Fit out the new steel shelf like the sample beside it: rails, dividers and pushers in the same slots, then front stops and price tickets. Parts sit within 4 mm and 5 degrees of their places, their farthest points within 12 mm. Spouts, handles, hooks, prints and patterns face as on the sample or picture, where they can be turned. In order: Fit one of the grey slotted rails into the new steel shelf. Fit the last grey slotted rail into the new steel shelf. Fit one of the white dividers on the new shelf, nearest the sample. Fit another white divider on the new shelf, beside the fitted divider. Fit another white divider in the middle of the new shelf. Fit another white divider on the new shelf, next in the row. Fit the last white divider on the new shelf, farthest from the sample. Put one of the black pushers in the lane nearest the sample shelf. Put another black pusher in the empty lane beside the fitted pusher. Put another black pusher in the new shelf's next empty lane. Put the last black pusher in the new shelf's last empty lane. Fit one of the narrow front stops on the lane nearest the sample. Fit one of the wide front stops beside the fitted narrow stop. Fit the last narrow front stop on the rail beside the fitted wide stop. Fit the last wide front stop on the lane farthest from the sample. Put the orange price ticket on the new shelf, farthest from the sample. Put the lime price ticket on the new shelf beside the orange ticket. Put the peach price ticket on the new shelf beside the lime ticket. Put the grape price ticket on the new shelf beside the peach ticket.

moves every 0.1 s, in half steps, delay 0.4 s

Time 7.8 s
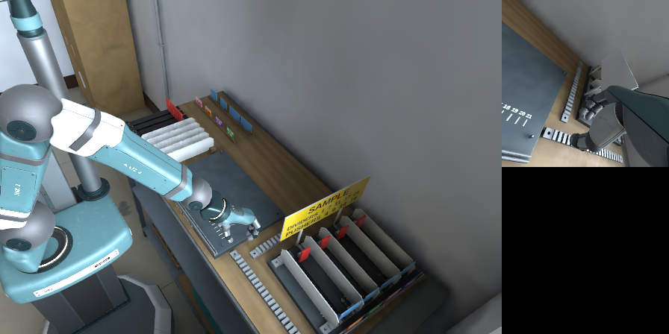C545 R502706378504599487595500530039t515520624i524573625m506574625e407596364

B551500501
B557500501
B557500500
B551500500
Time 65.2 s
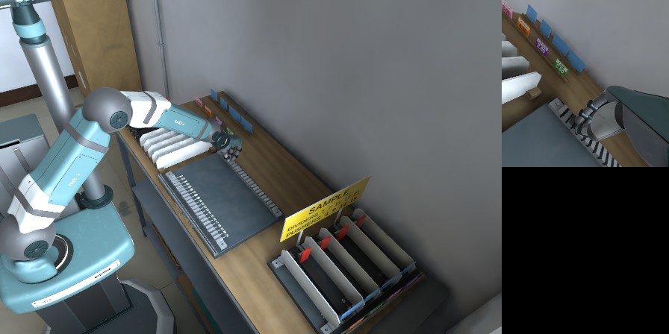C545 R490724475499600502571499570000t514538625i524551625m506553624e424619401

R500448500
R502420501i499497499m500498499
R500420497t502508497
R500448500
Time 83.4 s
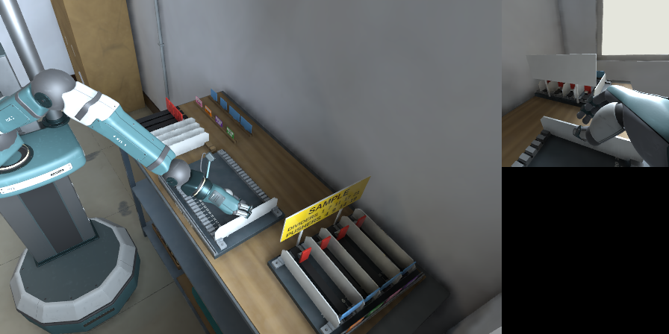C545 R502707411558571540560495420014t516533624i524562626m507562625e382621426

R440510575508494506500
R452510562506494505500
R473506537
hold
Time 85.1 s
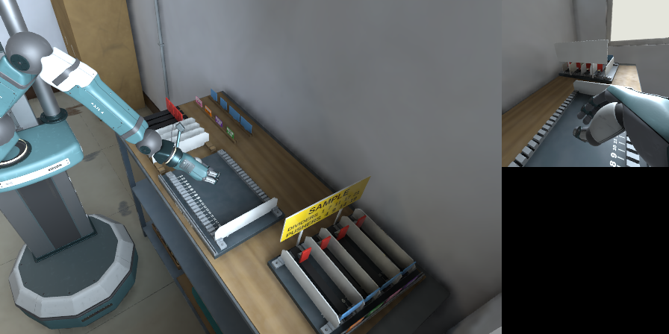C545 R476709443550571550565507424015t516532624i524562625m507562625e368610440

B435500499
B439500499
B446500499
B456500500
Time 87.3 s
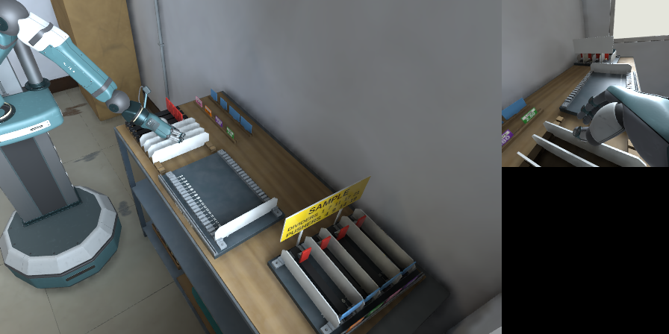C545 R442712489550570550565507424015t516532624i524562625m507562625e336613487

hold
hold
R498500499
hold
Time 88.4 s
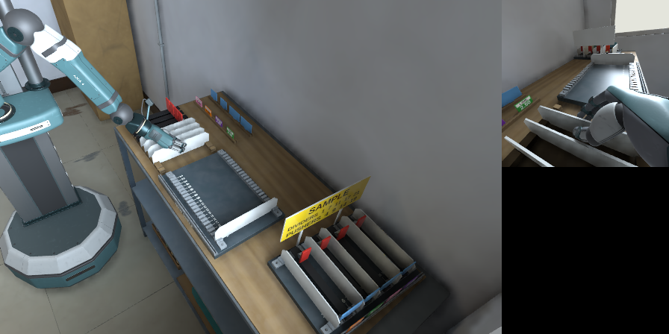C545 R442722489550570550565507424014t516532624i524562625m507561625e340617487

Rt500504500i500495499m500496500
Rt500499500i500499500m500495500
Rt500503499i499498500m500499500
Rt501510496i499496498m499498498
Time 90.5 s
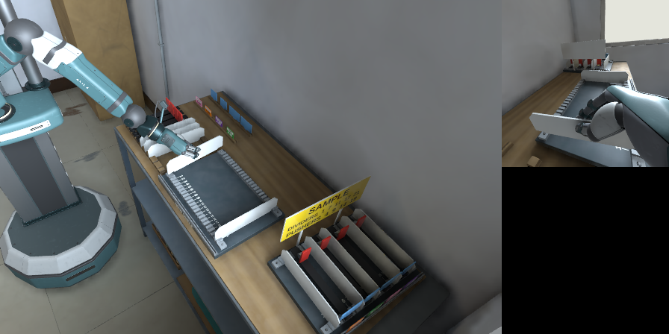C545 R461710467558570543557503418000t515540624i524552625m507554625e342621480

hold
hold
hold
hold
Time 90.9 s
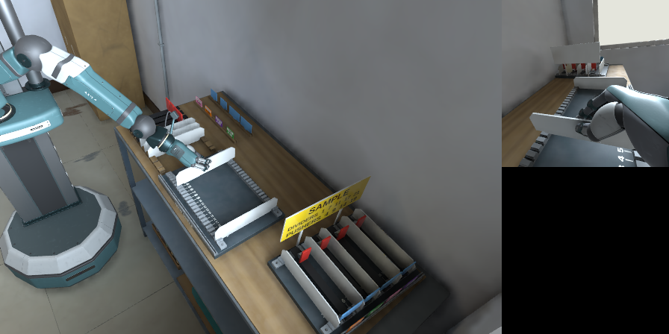C545 R470711455561568540553502415000t515540624i524552625m507554625e348630475

R500500500 B504500500
B514500500
B529500500
B544500500
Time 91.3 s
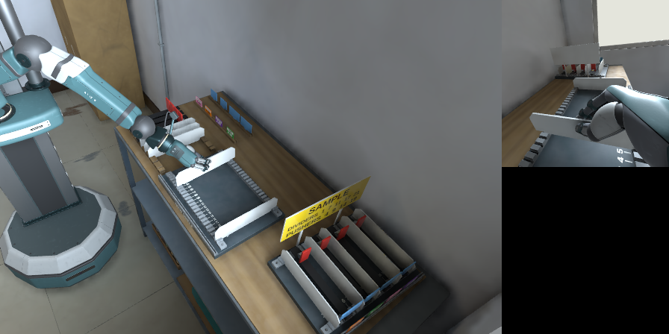C545 R470711455562568540553501415000t515540624i524552625m507554625e348630475

B555500500
B560500500
R500500500m499493496 B560500500
B555500501
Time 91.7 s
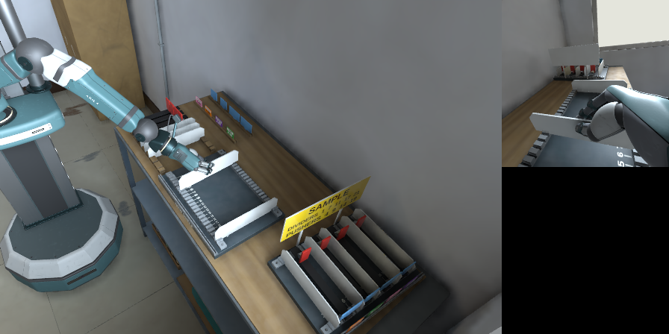C545 R476710447562568539553501415000t515540624i524552625m507554625e354630466

B546500501
B534500500
B518500500
hold
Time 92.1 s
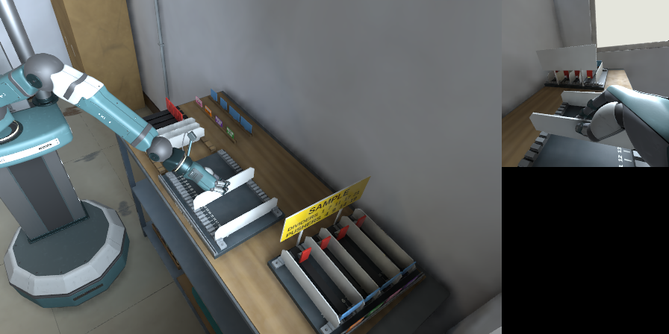C545 R489711429562568540553501415000t515540624i524552625m507554625e365630451

hold
hold
hold
hold
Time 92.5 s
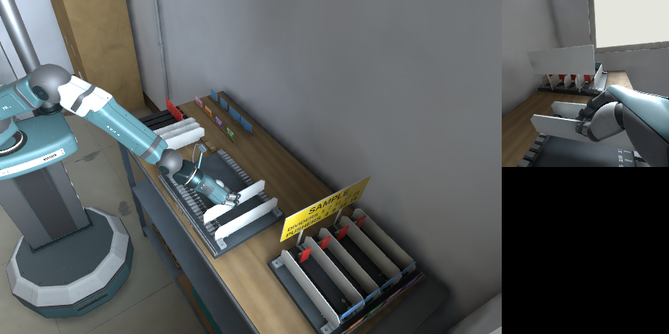C545 R497711419562568540553501415000t514540624i524552625m506554624e374630439

hold
Rt503513495
hold
hold
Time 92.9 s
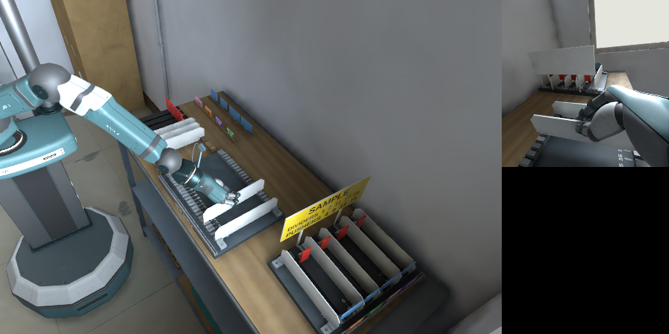C545 R496711420562568540553501415000t514540624i524552625m506554624e374630439

R509504489505504504500
R516510480509508508500
R514510483
R503508493
R498506499
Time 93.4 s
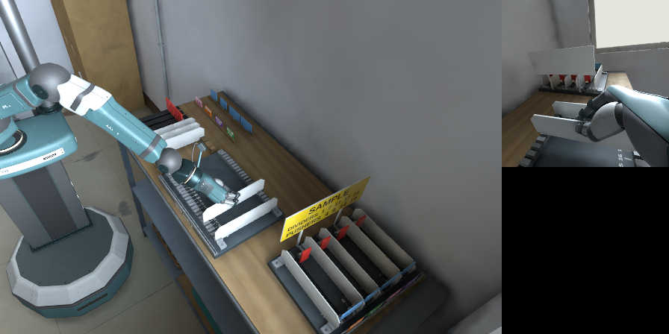C545 R496711420562568540553501415000t514540624i524552625m506553624e374630439

R500510500502500501500
R502512501502500504500
R502512501502500507500
R502512501
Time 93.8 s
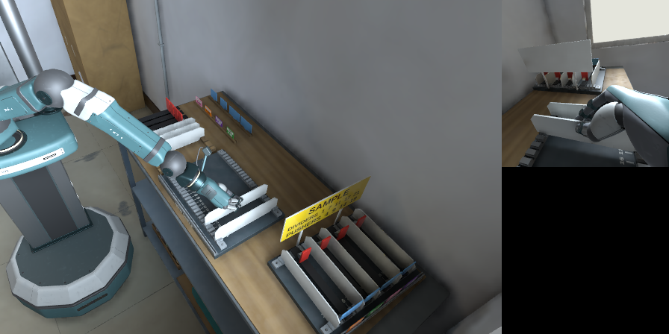C545 R498713417561568540550506414000t514540624i524552625m506553624e376633438

hold
hold
hold
R499512504t504521492i497490496m499491496
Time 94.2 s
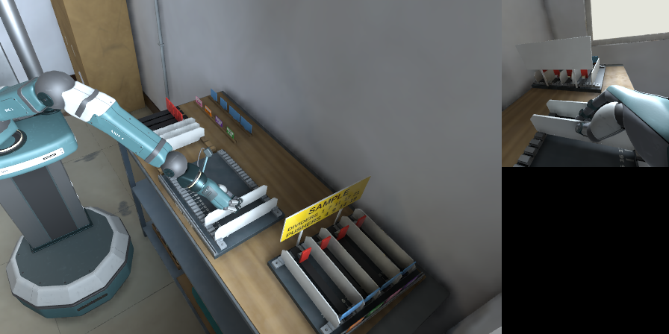C545 R499714417559570541550509414000t515540624i524552625m506553624e377635438

R498518506t504523490i497489495m499490495
R499522504m499489494
R499518502
R499518502
R499518502500500503500
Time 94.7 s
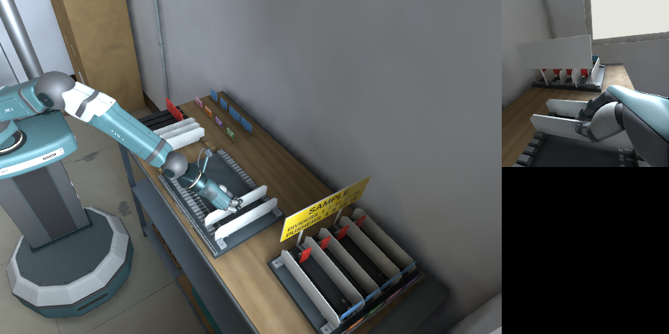C545 R498715417559570541550509414000t515540624i523552625m506553624e377635438

hold
hold
hold
R499512502t502512496i499494497m499494497
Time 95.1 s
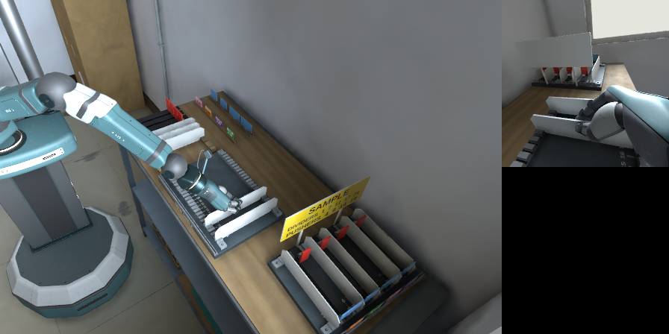C545 R498717418559569541550509414000t515540623i524552625m507554624e377635438

R500508500t499500500i500499500m500499500
R500504500t500498500i500502500m500502500
R500496500t500496500i500504500m500504500
R500468500t500494500i501510500m500506500
R497440503t500493500i500508500m500506500
R480440522500496500500t500496500
R459458547497494500500m499501500
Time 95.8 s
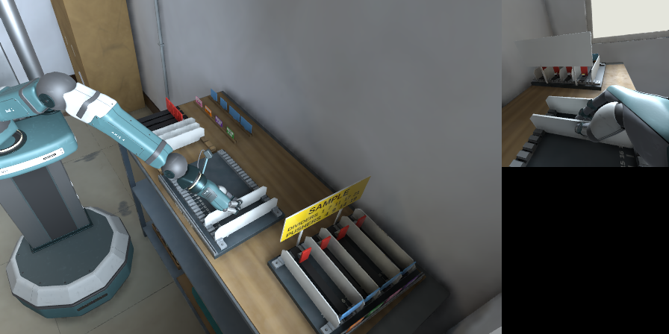C545 R498717418558570541550509414001t515538624i524553625m507555625e377635438

R444482566497490500500m499500501
R438498576497490500500
R436508579498488499500
R436510579500488500500
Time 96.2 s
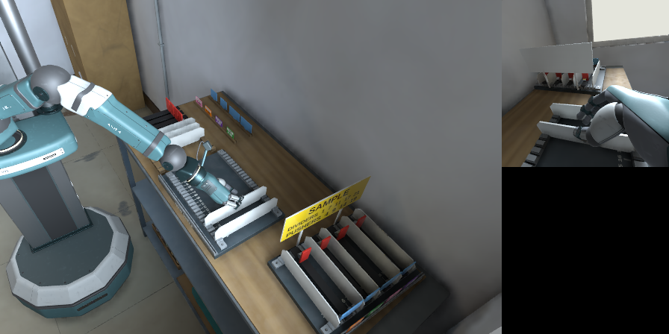C545 R497708419558570542551509414015t515532624i524561625m507561624e374629439

R434508581500488500500
R436508579500488500500
R445508568500488500500
R457506556500490500500
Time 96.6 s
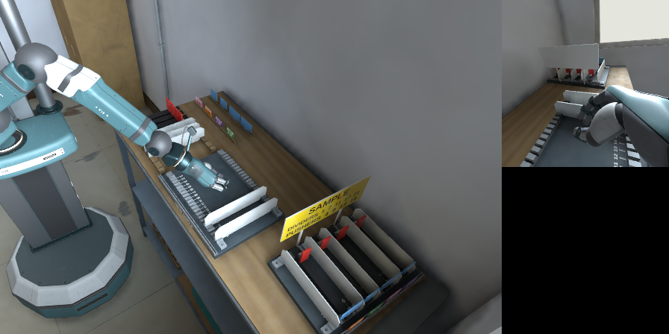C545 R483707436555570545558507419015t515532624i524562625m506562625e365616446

R478504534
hold
hold
hold
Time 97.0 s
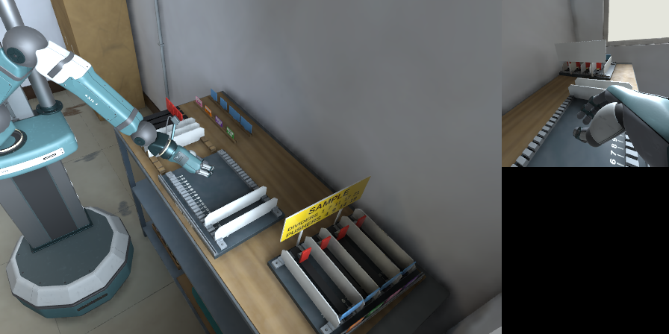C545 R471708449552570549563507423015t515532624i524562625m506562625e360611450

R499500502
hold
hold
hold
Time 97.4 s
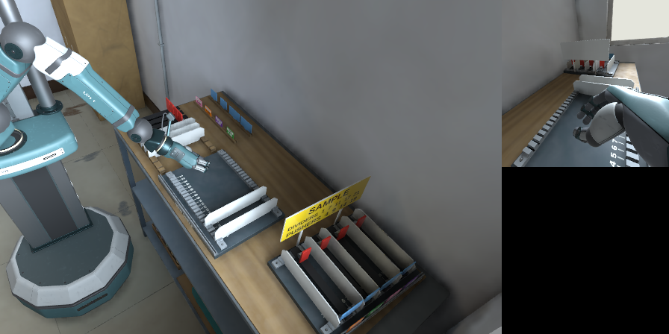C545 R468709453551570550565507424015t515532624i524562625m506562625e359610452

B497500500
B487500500
B473500500
B458500500
B448500500
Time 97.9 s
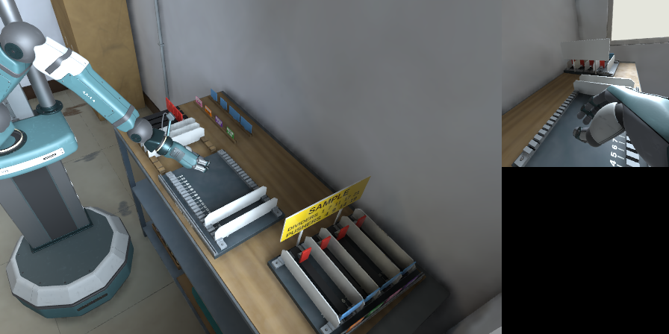C545 R468709453551570550565507424015t515532624i524562625m506562625e358610452

B441500500
B437500500
B437500499
B441500499
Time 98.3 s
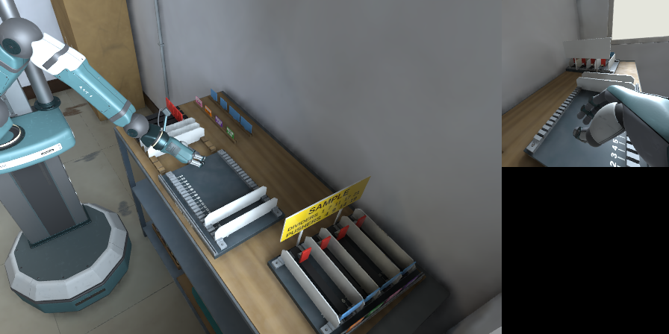C545 R461709464551570550565507424015t515532624i524562625m506562625e349610465

B449500500
B460500500
B474500500
B488500500
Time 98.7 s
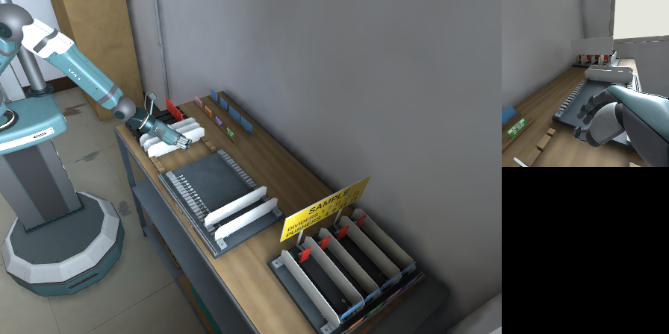C545 R447709482551570550565507424015t515532624i524562625m506562625e338610480

hold
hold
hold
hold
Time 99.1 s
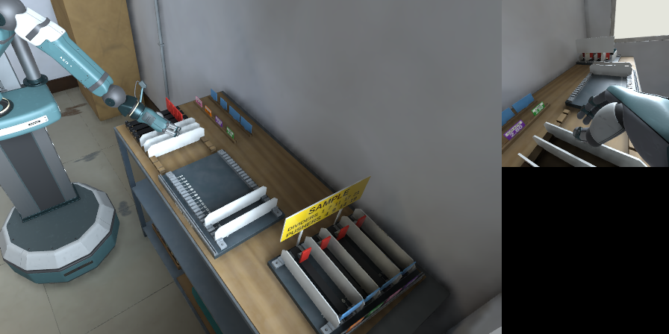C545 R437708496551570550565506424015t515532624i524562625m506562625e327610494

hold
hold
hold
hold
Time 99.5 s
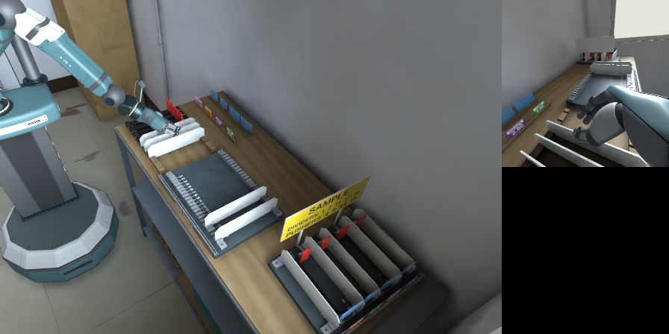C545 R436709496551570550565507424015t515532624i524562625m506562625e327610495

hold
R500528500
R500554500
R503568500
R503560500
R500536500
R498514499
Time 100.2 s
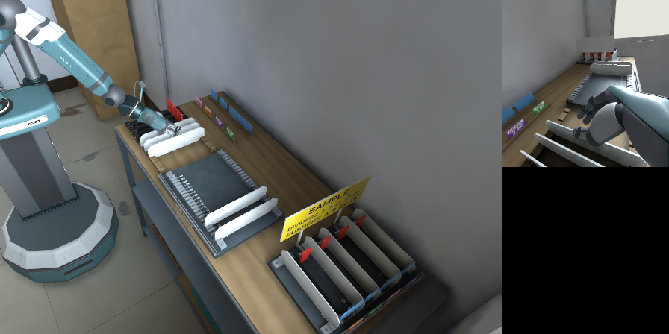C545 R436712496551570550565507424015t515532624i524562625m506562625e330613495

hold
hold
R500500500
hold
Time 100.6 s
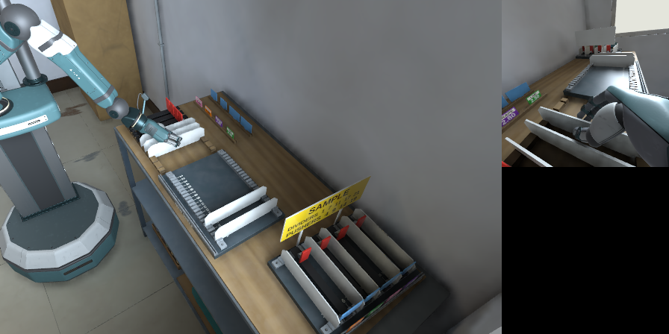C545 R437722497551570550565507424015t515532624i524562625m506562625e334617495

hold
R501500498t500504500i500496500m500495500
R503500497
Ri500495500m500495500
Rt500503501i500495500m500495500
Rt500503501i500495500m500495500
Rt500504500i500495500m500495500
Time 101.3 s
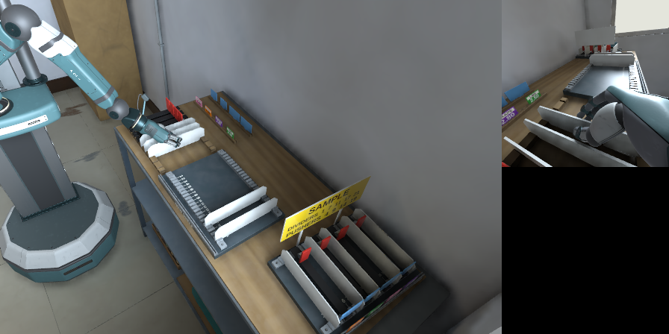C545 R437722496551570550565507424009t515534624i524559625m506558626e335617494

Rt500506500i500495500m500499500
Rt500506498i499498499m500497498
Rt501512495i498496497m499494496
Rt501516493i498494496m499492495
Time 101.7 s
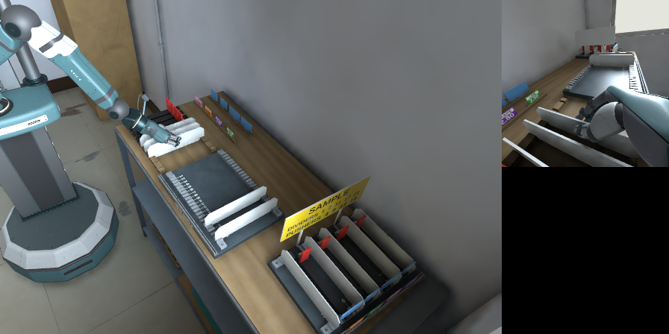C545 R437722496551570550565507424002t515537625i524554625m506553626e335617494

hold
hold
R503466497
R509438489499500502500
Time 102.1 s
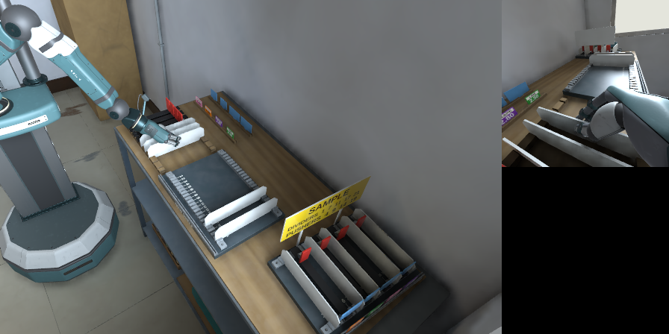C545 R437722496551570550565507424000t515539624i524553625m506553625e335617494

R528434466498504499500
R549454439497508497500
R567480420498510496500
R571494413497512495500
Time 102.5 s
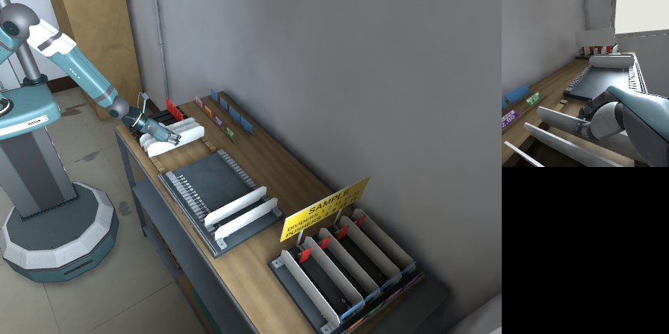C545 R438718496551570550565507424000t515540624i524553625m506552625e334616494

R570502410498512493500
R569502409498512493500
R561502418499510494500
R549502434499508494500
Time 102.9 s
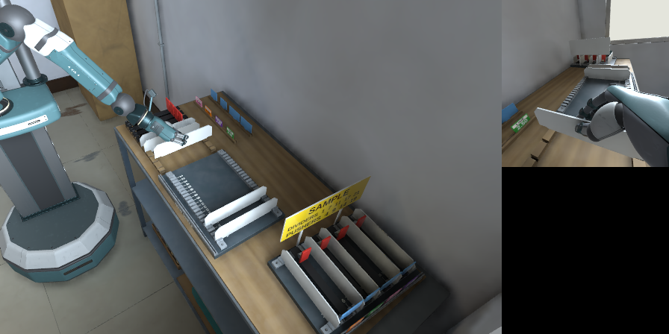C545 R450710481555570545560504420000t515540624i524553625m506552625e335619489

R527502460500506497500
R508500484
hold
hold
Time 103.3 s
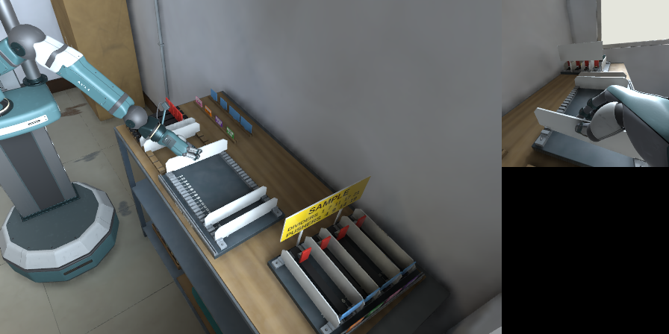C545 R462711466560569540555502416000t515540624i524553625m506552625e341626484

B501500500
B509500500
B523500500
B539500500
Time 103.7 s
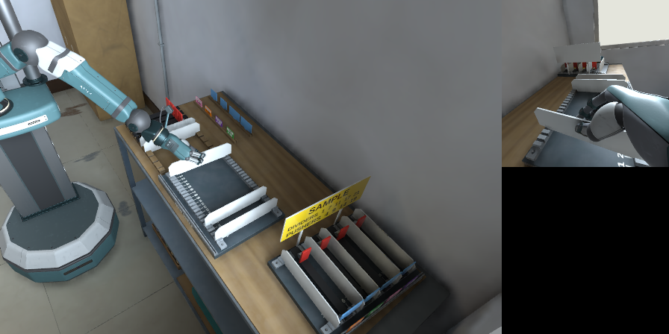C545 R464711462561568540553501415000t515540624i524553625m506552625e343630482

B551500500
R501502498 B557500500
B556500500
B548500500
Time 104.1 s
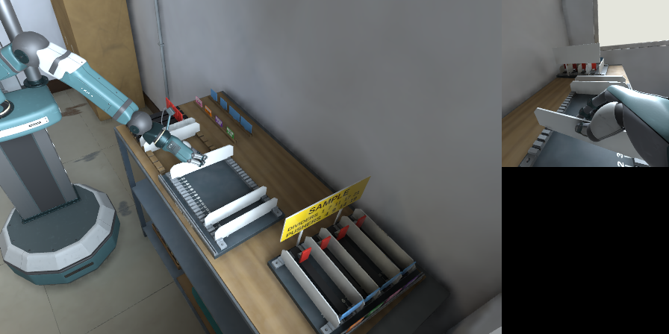C545 R469711456562568539553501415000t515540624i524553625m506552625e348630475

B536500500
B521500500
hold
hold
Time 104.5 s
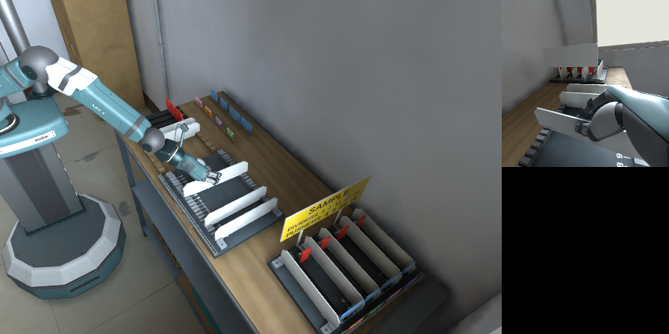C545 R483711437561568540553501415000t515540624i524553625m506552625e361630457

hold
hold
hold
hold
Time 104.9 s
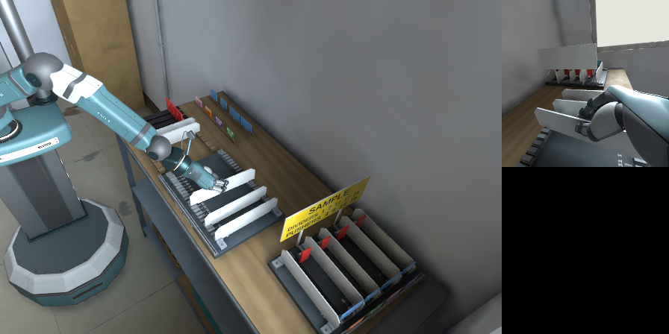C545 R486711433561568540553501415000t515540624i524553625m506552625e364630453

hold
hold
hold
hold
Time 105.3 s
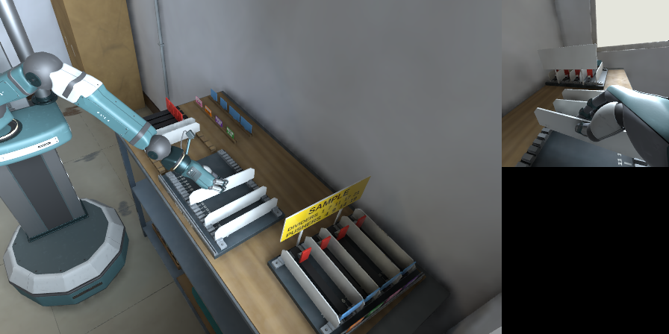C545 R486711433561568539553501415000t515540624i524553625m506552625e364630453

hold
R494504508492494494500
R487508516483490489500
R485510521480488486500
R488510518480488486500
R493510512486492491500
R498510506
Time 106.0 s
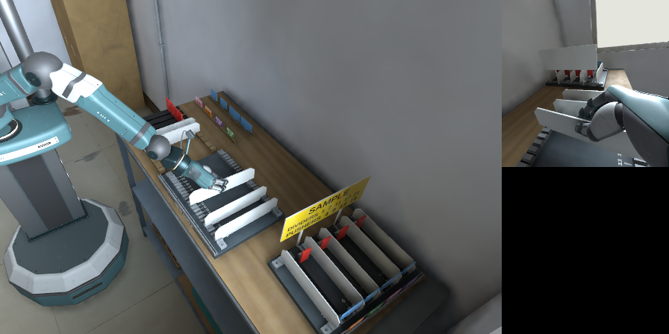C545 R486711433562568539554499416000t515540624i524553625m506552625e364630453

R500510503
R500510500502500501500
R503512500503500505500
R505512497504500508500
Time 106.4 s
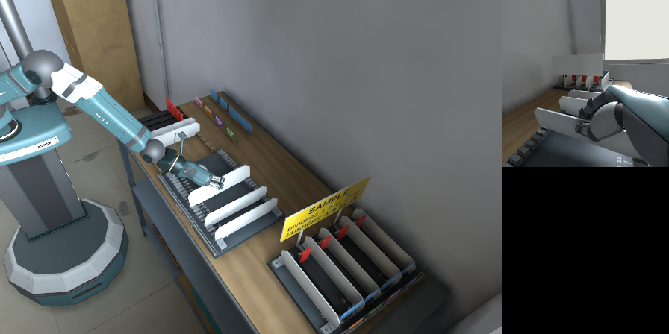C545 R483713437565568535560483421000t515540624i524553625m506552625e364629454

R504508495502500507500
hold
hold
R501510498t501516494i497491497m499491496
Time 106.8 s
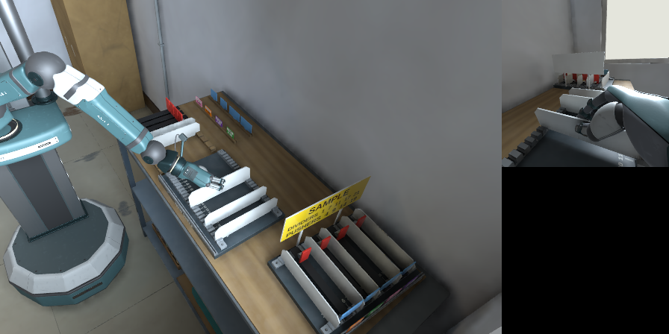C545 R484716437564568535560484421000t515540624i524553625m506552625e365631454

R503516497t502522490i497488495m499488494
R503520497t502523490i497487495
R500522497
R498518499
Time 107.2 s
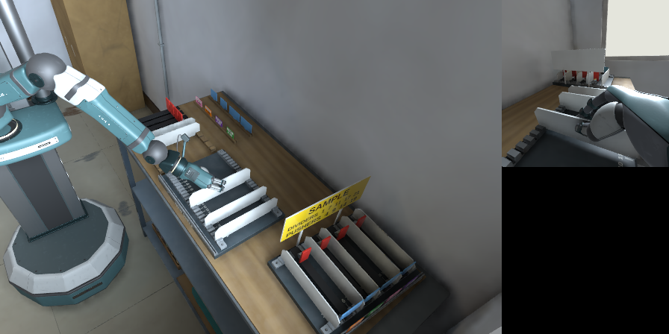C545 R484716436562570535560487421000t516540624i524553625m506552625e365631454

hold
hold
hold
hold
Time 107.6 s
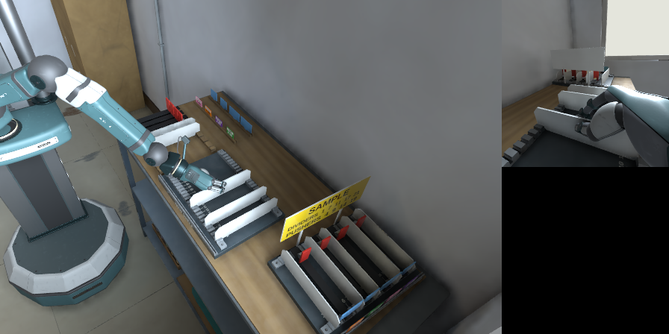C545 R484718436563570535560486421000t517540624i525553625m507552625e366633453

R500512500t500512496i497493497m499494497
R500508500t500499500i500499500m500499500
R500504500t500498500i500502500m500502500
R500494500t500496500i501504500m500504500
R500462500t499494500i501508500m500509500
R496430505t498493500i499507500
R475432528503498503500t499496500i499504500
R452456559507496503500t499499500
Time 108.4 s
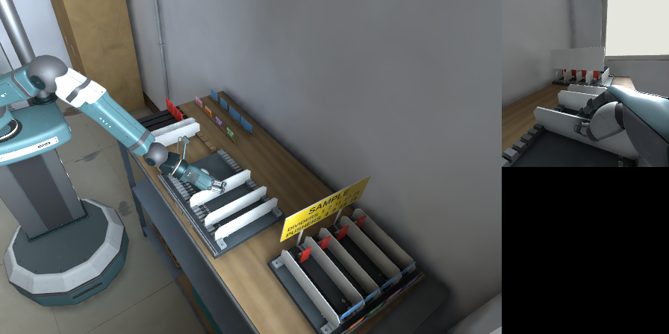C545 R484718436562570535560487421000t517538624i525554626m507553625e366632453

R436482579509494505500i499500500
R429498587511494506500
R428506591512494507500
R429508594512492507500
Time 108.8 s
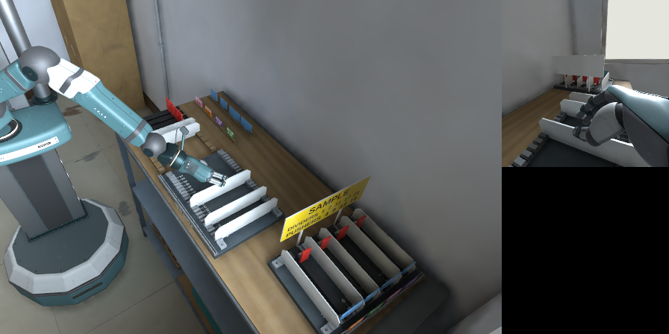C545 R482708438561570536560488421015t516532624i525562625m507561625e361625455

R428510596512492507500
R425510596512492507500
R426508594514492509500
R429508594514492509500
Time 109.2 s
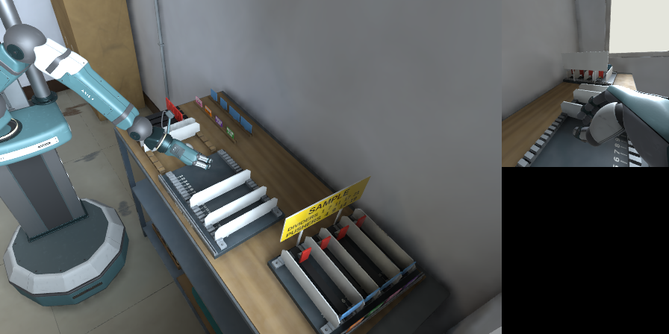C545 R468706455557569544564496423015t515532624i524562625m507562625e353615462

R436508585512492507500
R449506569511494506500
R470502543
hold
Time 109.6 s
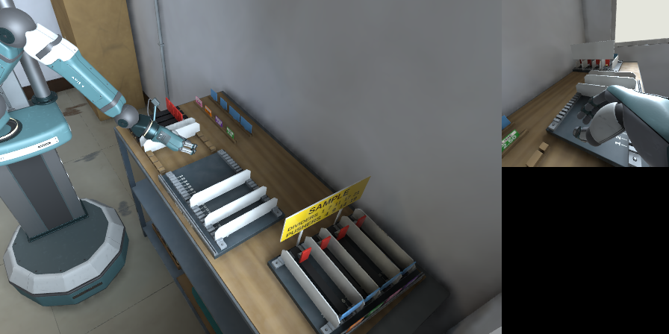C545 R453707474552568552568505427015t515532624i524562625m507562625e346608468

hold
hold
R499500502
hold
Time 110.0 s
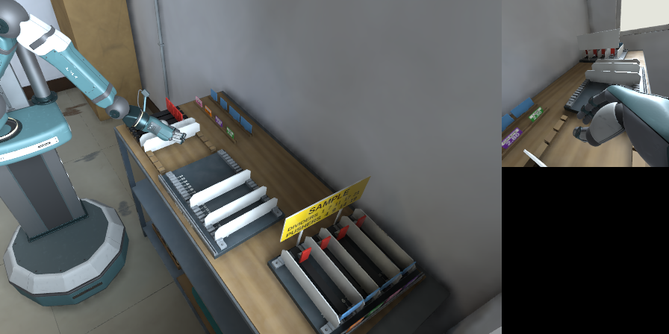C545 R442709488547566559570513430015t515532624i524562625m507562625e341604473

hold
B499500500
R500500500 B490500500
B475500500
B462500500
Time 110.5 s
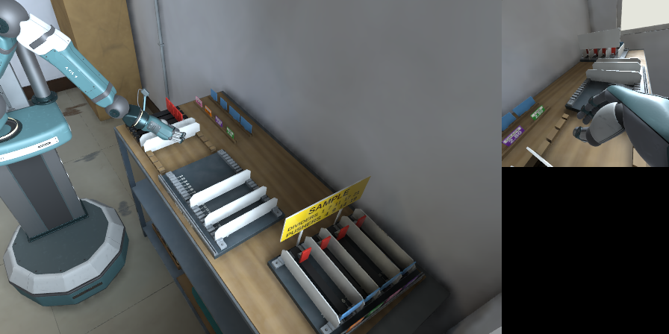C545 R442709489547566559570513430015t515532624i524562625m507562625e341604473

B458500500
B464500499
B480500499
hold
